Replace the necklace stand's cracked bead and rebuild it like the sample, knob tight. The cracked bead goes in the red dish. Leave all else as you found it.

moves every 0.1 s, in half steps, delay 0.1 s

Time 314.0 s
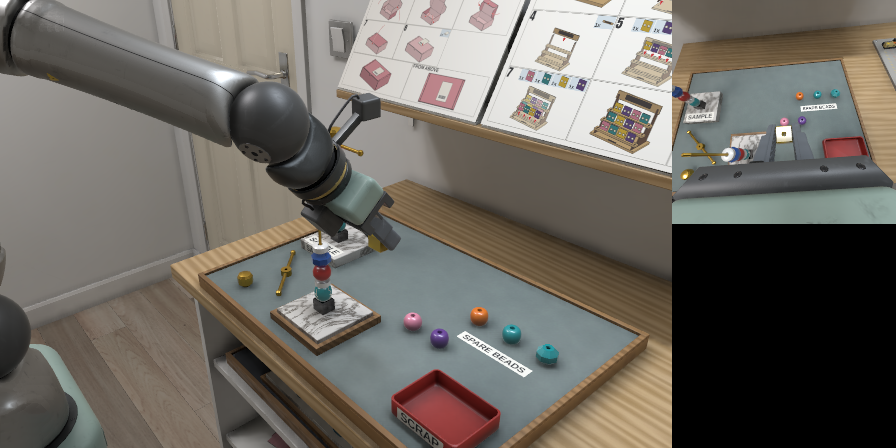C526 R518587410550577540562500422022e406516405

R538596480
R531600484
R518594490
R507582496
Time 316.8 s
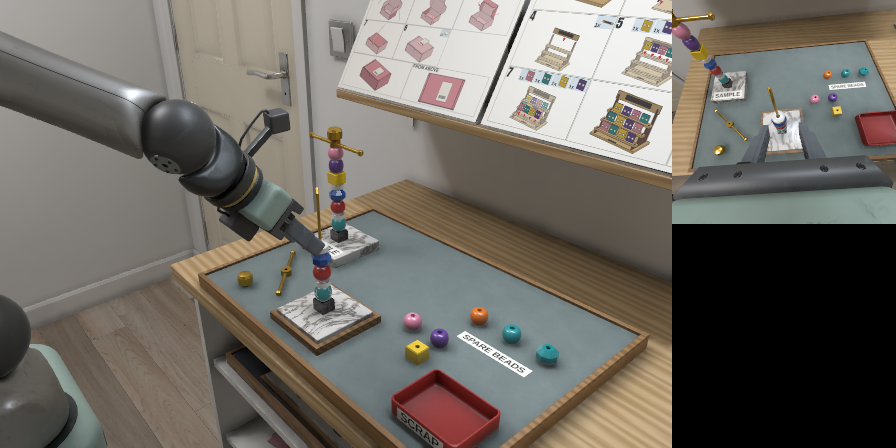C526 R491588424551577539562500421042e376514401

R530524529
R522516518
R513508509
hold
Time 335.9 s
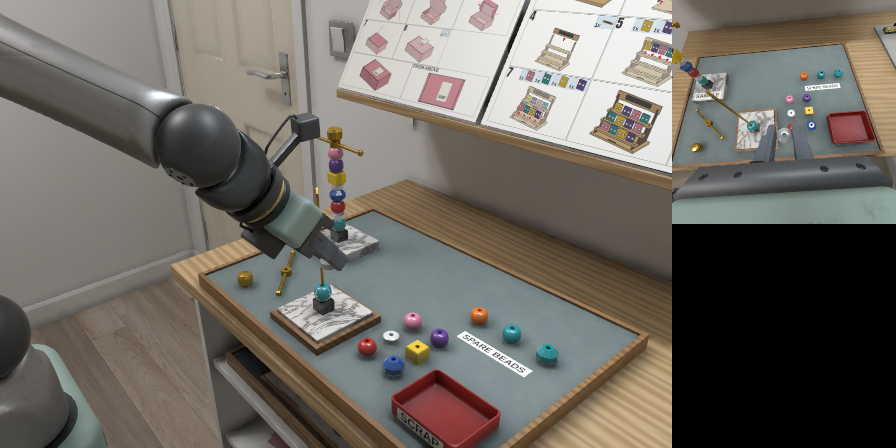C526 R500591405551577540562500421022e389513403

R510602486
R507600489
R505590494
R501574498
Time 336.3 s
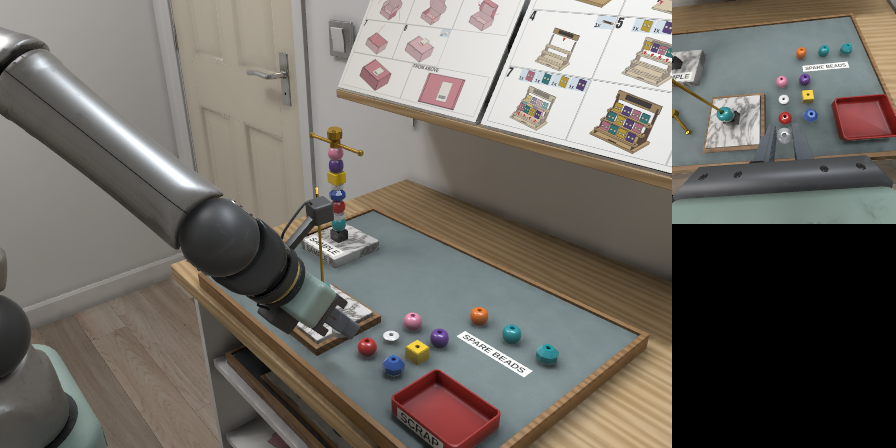C526 R502612402551577540562500421022e402515401

R500554500
R500534500
R500516500e512502490
hold
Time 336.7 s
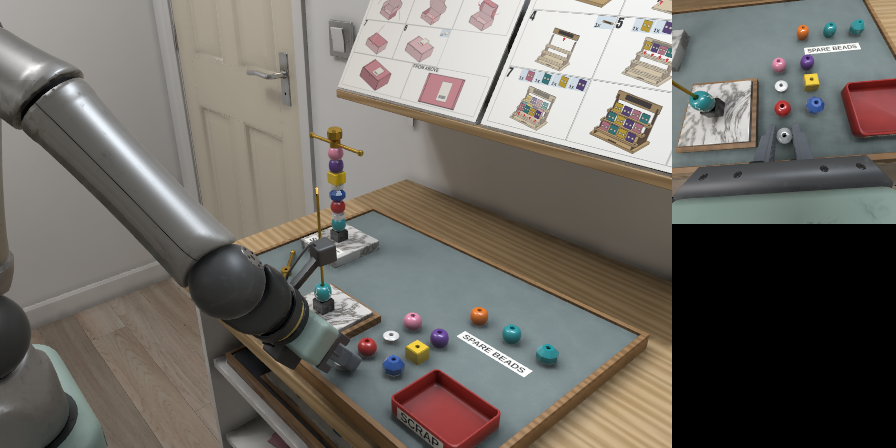C526 R502621402551577540562500421022e408516400

hold
hold
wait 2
R500500500500500500520
hold
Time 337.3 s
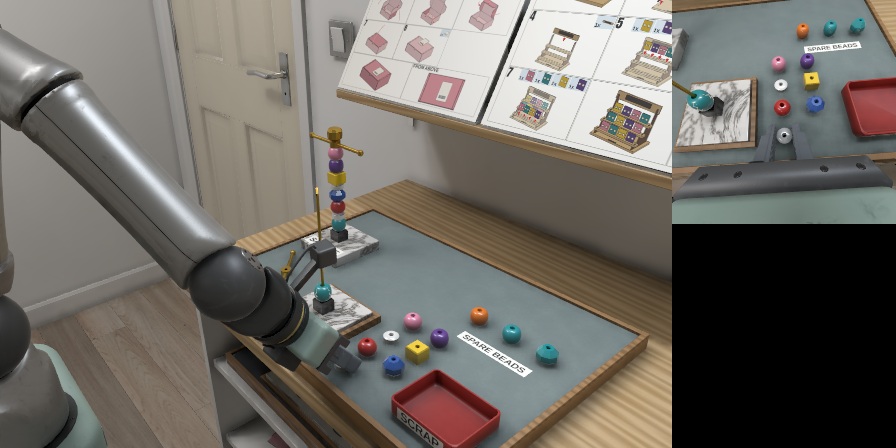C526 R502621402551577539562500421022e408516400

hold
hold
R498486499
R493460496
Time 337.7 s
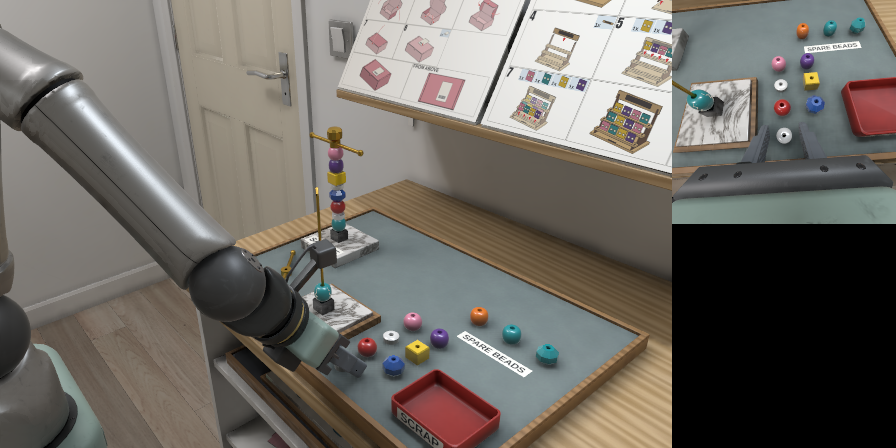C526 R502621402550577539562500421042e407516400

R489444504
R483446520
R474456544
R462466568
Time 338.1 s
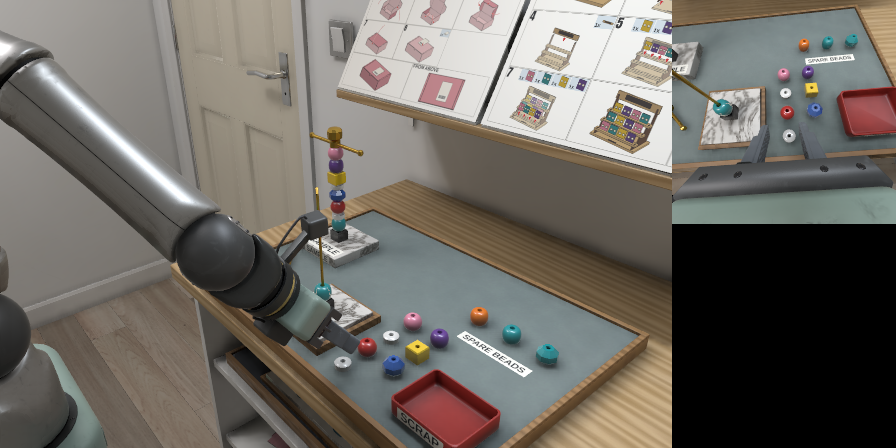C526 R499609405551577539562500421042e395514402

R459480577
R461490572
R481506562
R509522550
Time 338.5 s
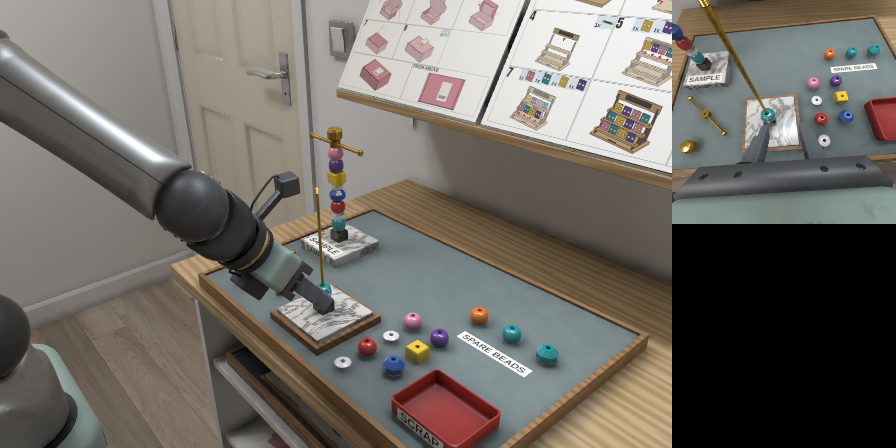C526 R491606421551577539561500421042e384513404

R526530536
R527524525
R519512513
R507504504
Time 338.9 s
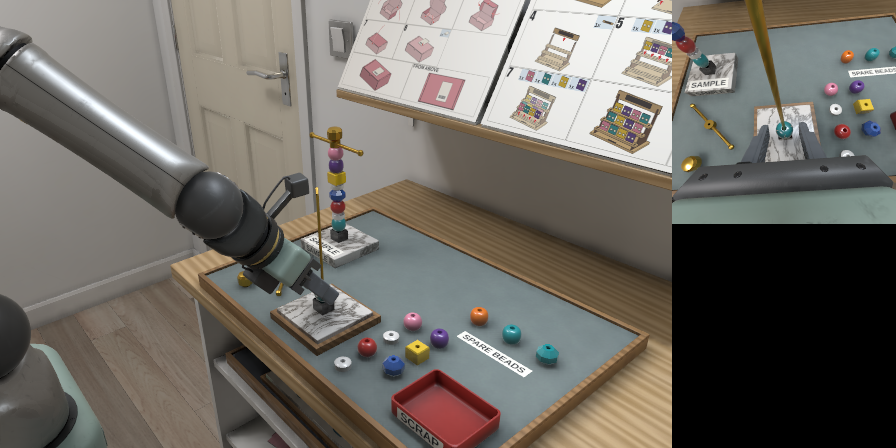C526 R495611428550577539562500421042e392513405

hold
R500500500
R500500500500500500460
R500500500500500500460
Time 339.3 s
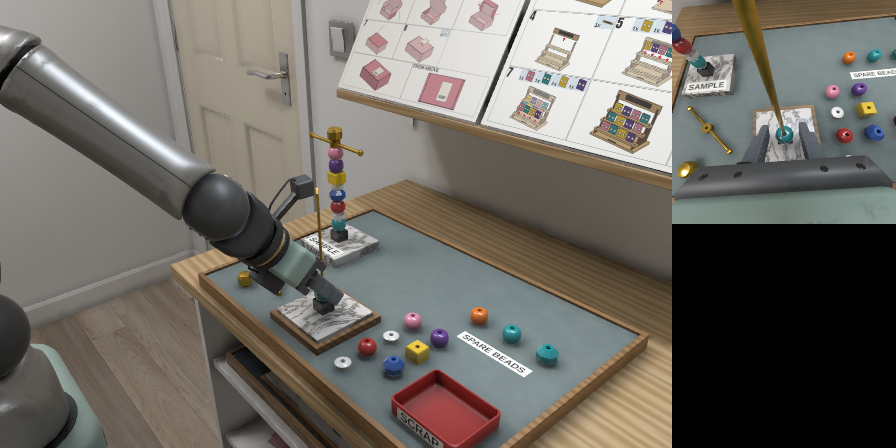C526 R496611428551577539562500421042e392513405

R500500500500500500460
hold
hold
hold
R500472500
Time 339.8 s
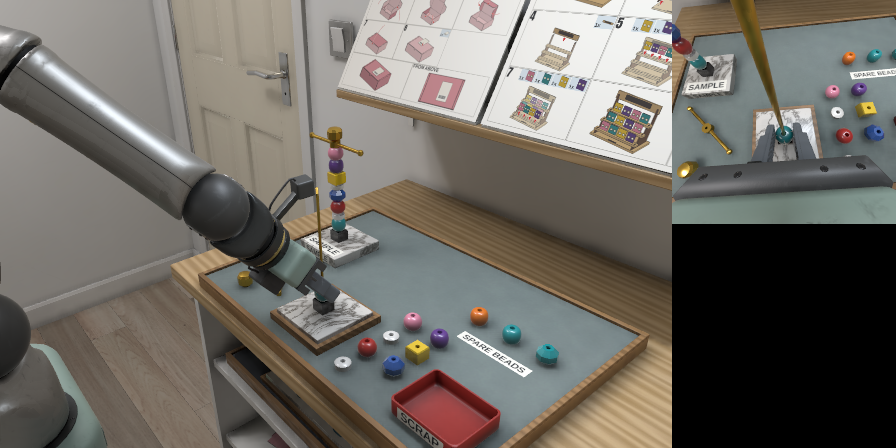C526 R496611428551577539562500421025e392513405

R500444500
R500426500
R500418500
R500414500
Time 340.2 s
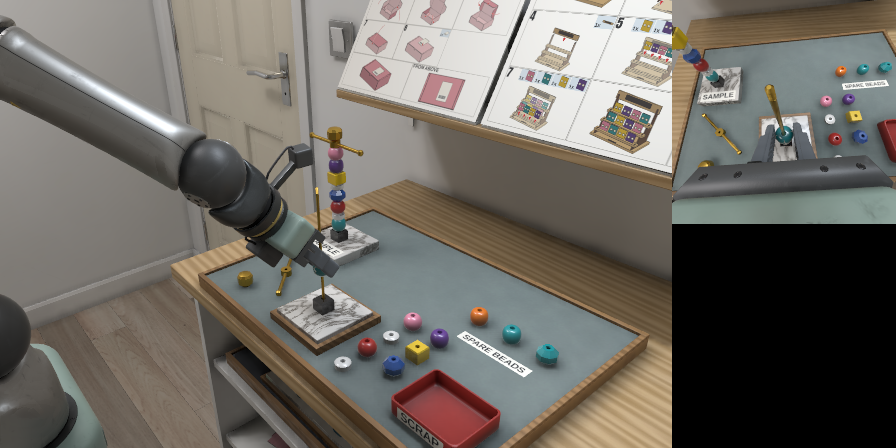C526 R496596428551577539562500421025e384513405

R500414500
R500414500
R500414500
R500414500
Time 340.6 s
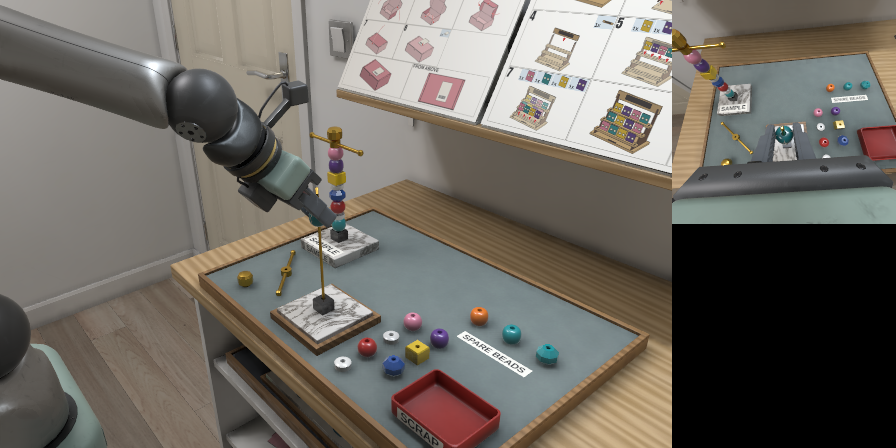C526 R496577428551577539562500421025e377513405

R501416498
R507434488
R515456473
R528490449
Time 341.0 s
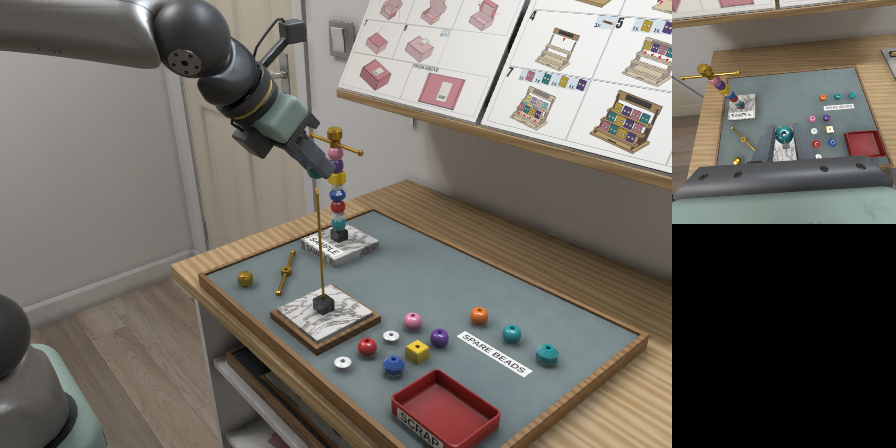C526 R497562425551577539562500421025e377513405

R542522431
R548542425
R547552429
R547558433
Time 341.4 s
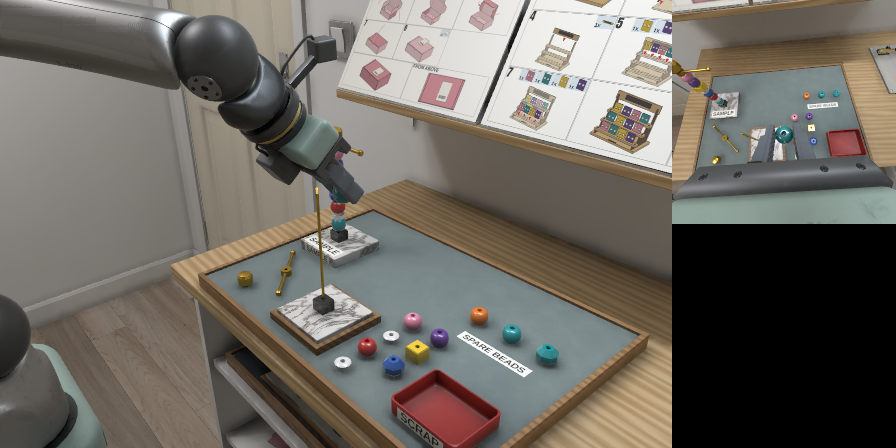C526 R507570410550577540562500421025e389513403

R546564438
R546568440
R547568442
R545568442
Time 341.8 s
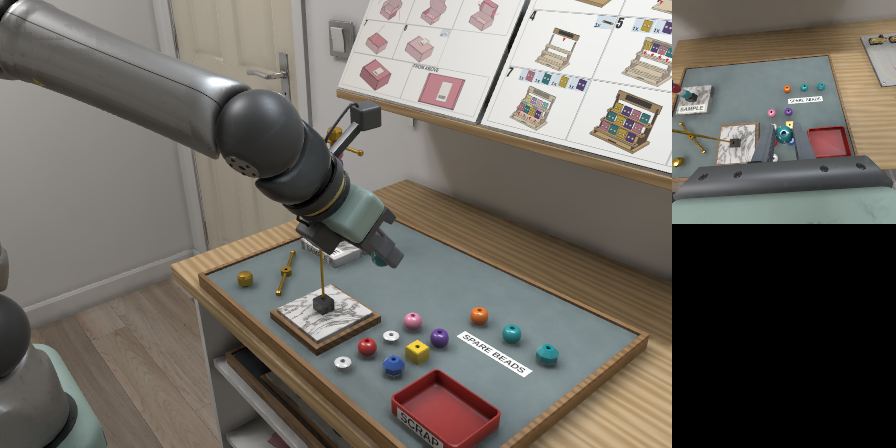C526 R517585396550577540562500421025e405515401

R545568440e570522470
R546566440
R545564442
R538556453
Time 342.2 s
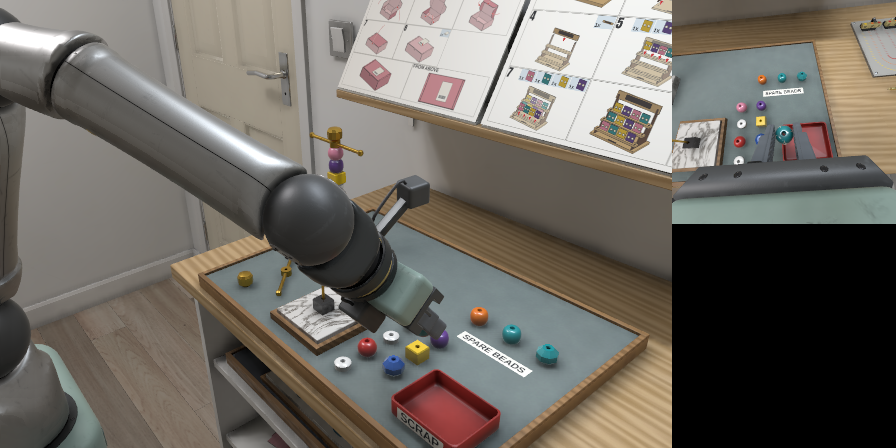C526 R528600383550577540562500421025e421521394

R528544462
R514524479
hold
hold
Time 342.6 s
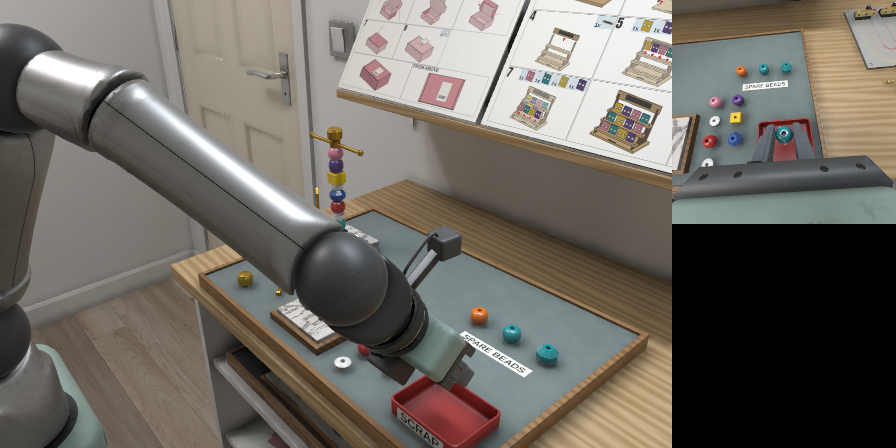C526 R532606378551577540562500421025e427524391

R500500500
hold
R500512500
R500532500
R500546500
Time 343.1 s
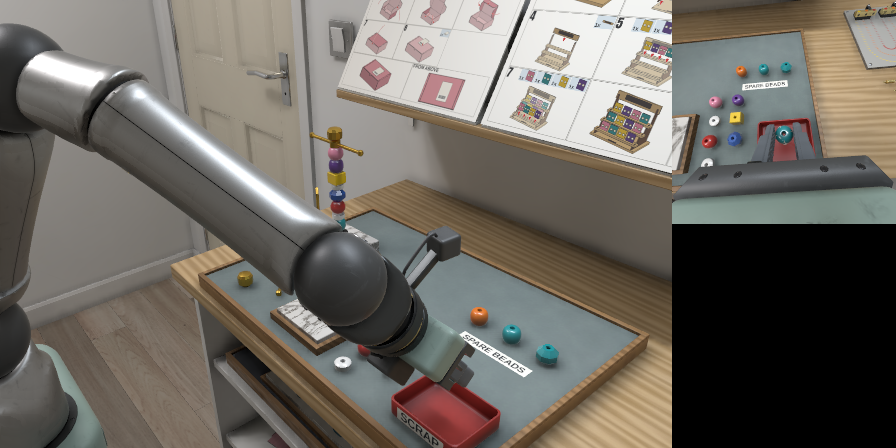C526 R532608378551577539562500421025e428525390

R500550500
R500546500
R500536500
R500520500
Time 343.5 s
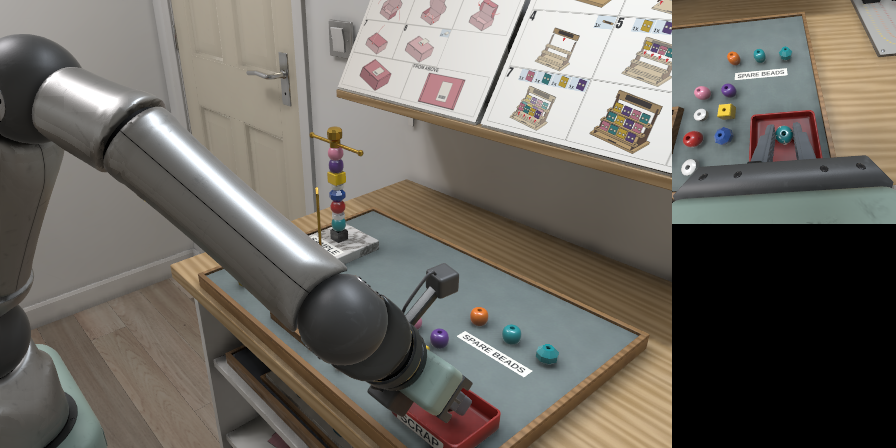C526 R532618378551577540562500421025e431527389

hold
R498502501
hold
hold
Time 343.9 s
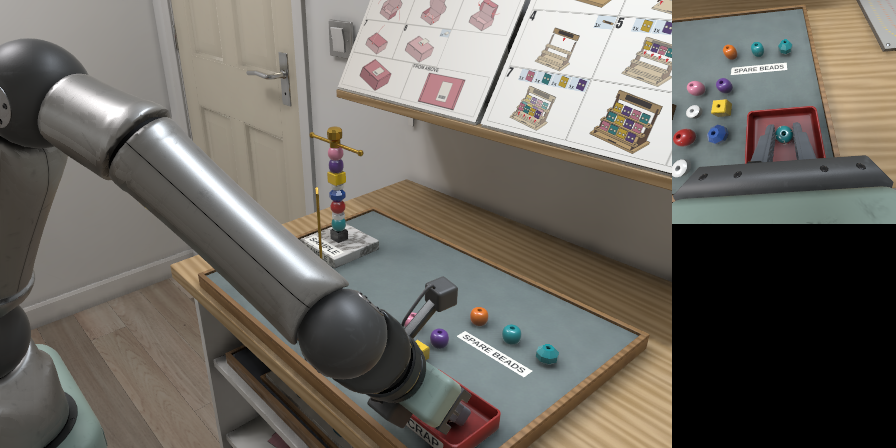C526 R531620378551577539562500421025e432528388

R500500500500500500517
hold
hold
hold
R498488499
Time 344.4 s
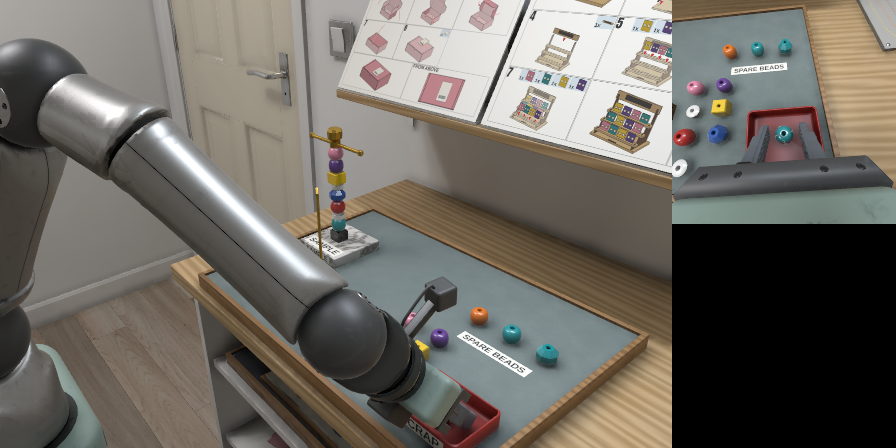C526 R531620378551577539562500421042e432528388

R495464497
R501452504
R512454517
R528468537
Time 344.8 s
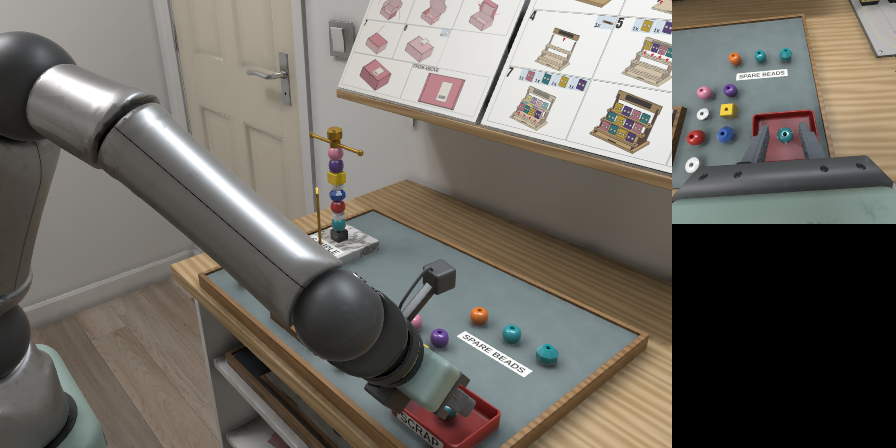C526 R531612379551577539562500421042e429525390

R545486557
R558498572
R561500576
R560500574
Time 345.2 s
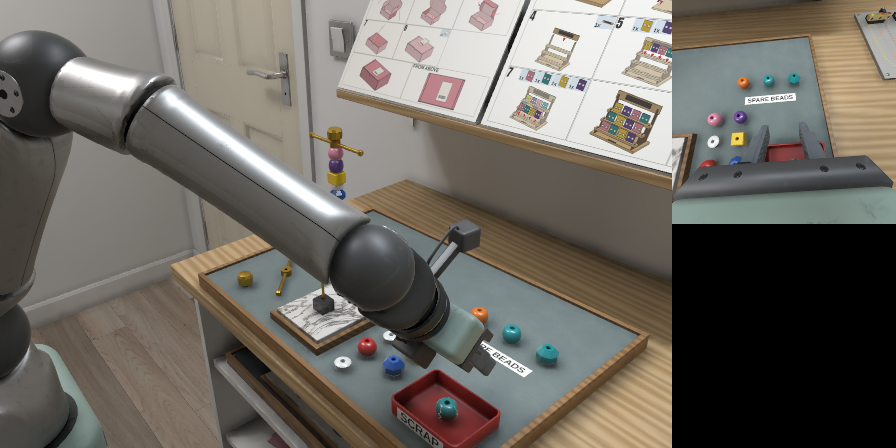C526 R542609392550577539562500421042e434528395

R559500576
R553500570
R542498556
R529500533
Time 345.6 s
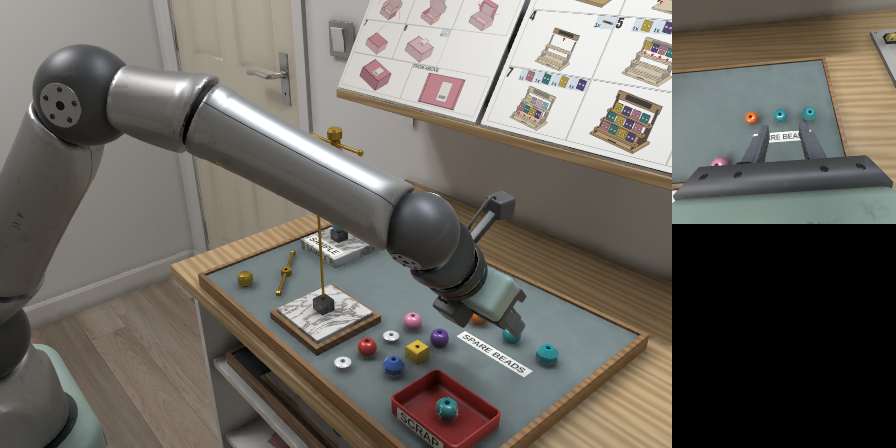C526 R554609408550577539562500421042e441532401

R513500515
hold
hold
hold
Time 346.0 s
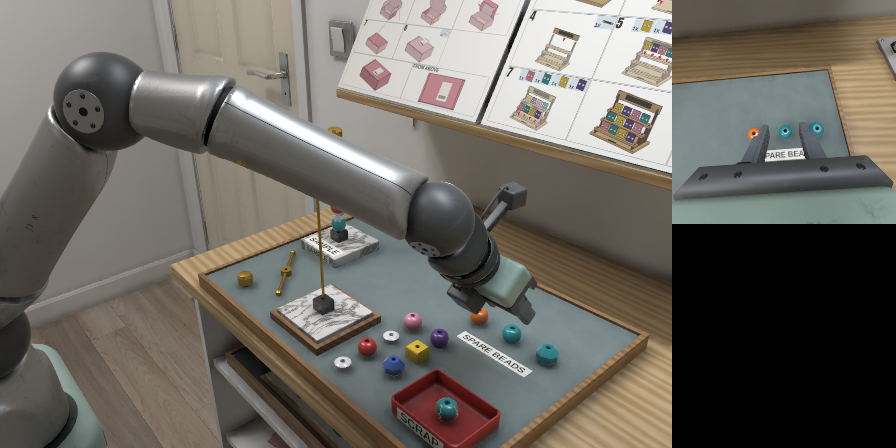C526 R556609411551577539562500421042e443533401

hold
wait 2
R505526503
R511552507
R513556509
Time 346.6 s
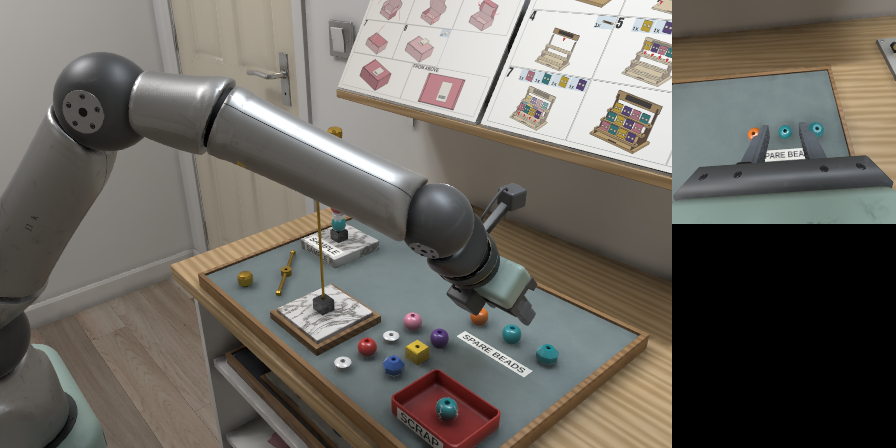C526 R557613412551577539562500421042e445535401

R510542505
R505524503
R501508502
hold
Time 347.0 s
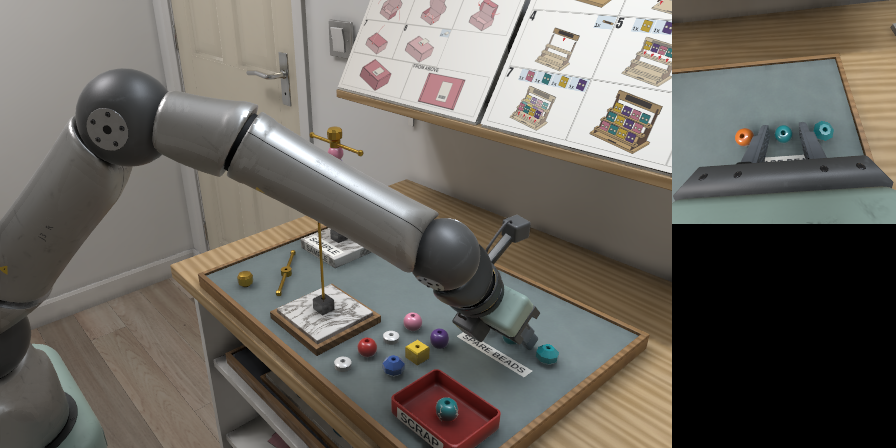C526 R559621413551577539562500421042e448538401

R500500500500500500460
R500500500500500500460
R500500500500500500460
hold
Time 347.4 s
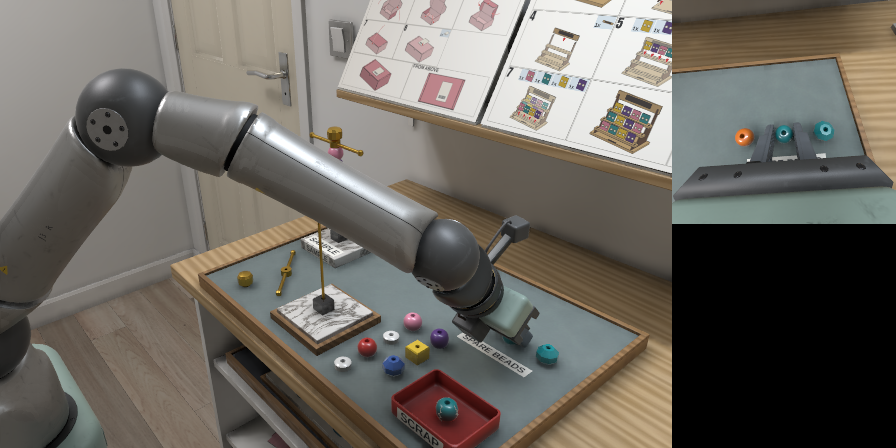C526 R559621413551577539562500421025e448538401

hold
hold
R498470501
R494438500
R475416501
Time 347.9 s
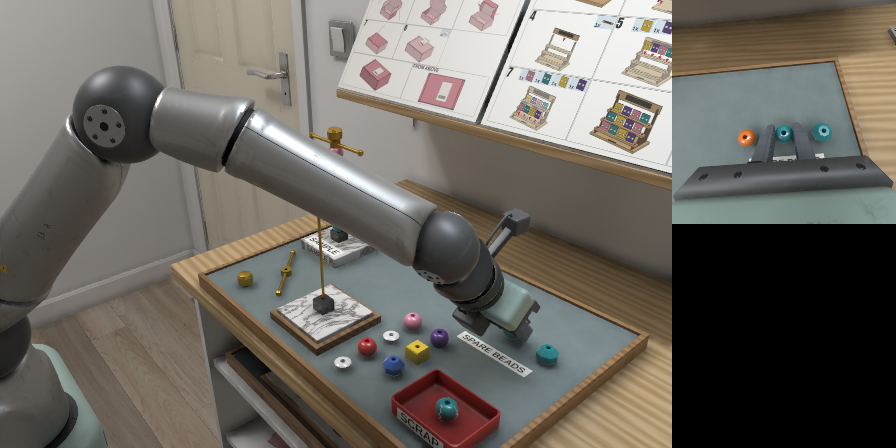C526 R558614413551577539562500421025e445535401

R457412505
R435416505
R421428508
R416432507
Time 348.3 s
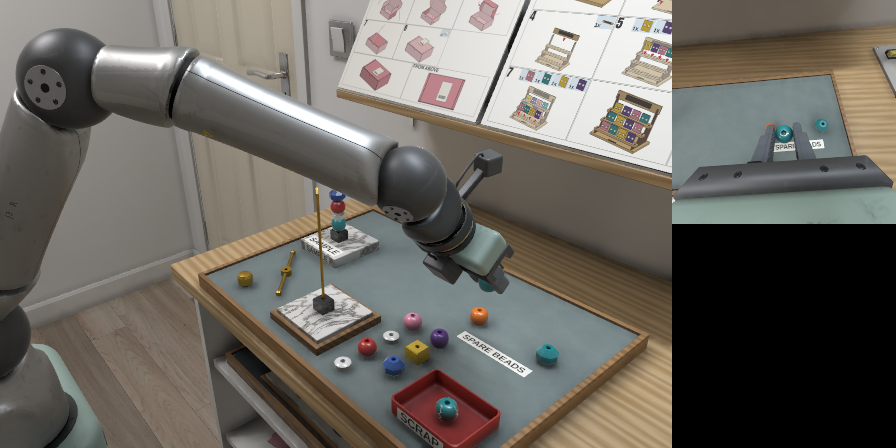C526 R547598414551576539561499421025e434527403

R416432507
R414434507
R414434507
R414432507
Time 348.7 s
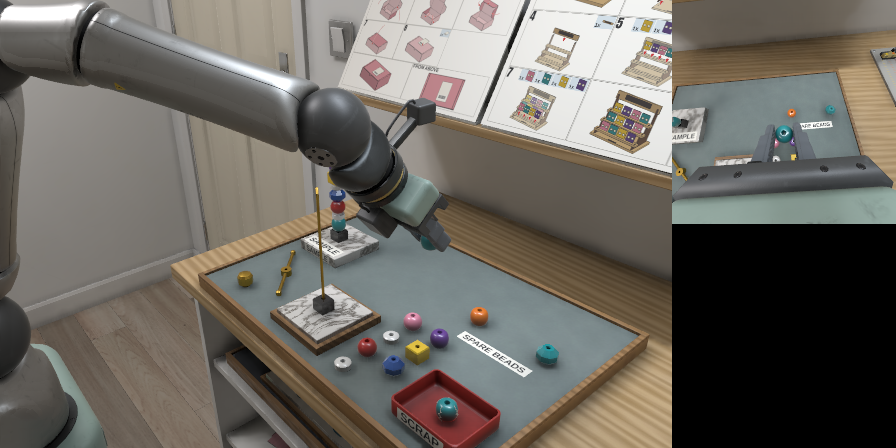C526 R526581415551576539561499421025e408516404

R415434509
R415438516
R416442526
R422454545
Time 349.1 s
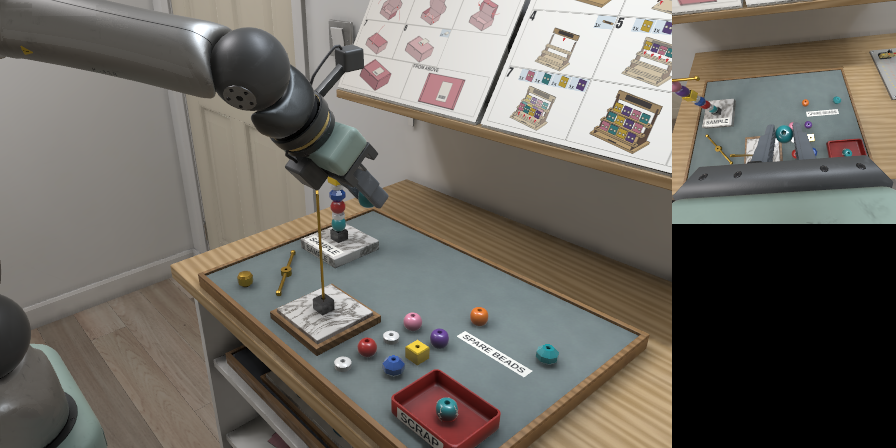C526 R507567419551576539561499421025e387513404

R430470557
R453498546
R475520527
R493520512
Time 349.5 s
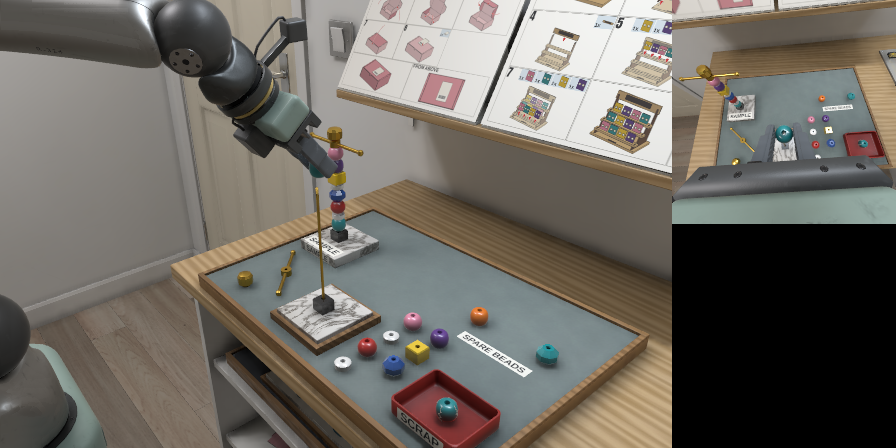C526 R496565428551577539561500421025e376513403

hold
R500500500
hold
R499502498
R499514498
